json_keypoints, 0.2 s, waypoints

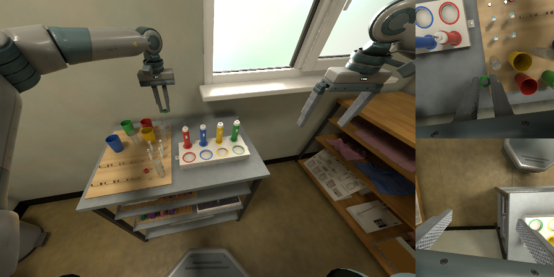R 498 -388 1039, 0 0 -100, 0 100 0, 128. L 688 187 976, 0 1 -100, -18 98 1, 21. Base. Camera 138 -2 1323, 71 -1 -70, -2 -100 0
{"right": {"points": [498.1, -387.4, 1158.8, 497.7, -461.6, 1038.9, 497.9, -313.6, 1038.7]}, "left": {"points": [688.3, 185.8, 1095.7, 684.5, 207.3, 975.9, 691.8, 166.8, 975.5]}, "base": [0.0, 0.0, 0.000]}

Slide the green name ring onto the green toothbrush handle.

{"right": {"points": [497.8, -388.0, 1158.7, 497.5, -462.0, 1038.7, 497.6, -314.0, 1038.7]}, "left": {"points": [679.0, 112.7, 1105.8, 676.2, 129.4, 985.9, 682.0, 97.2, 985.7]}, "base": [-0.1, 0.0, -0.001]}
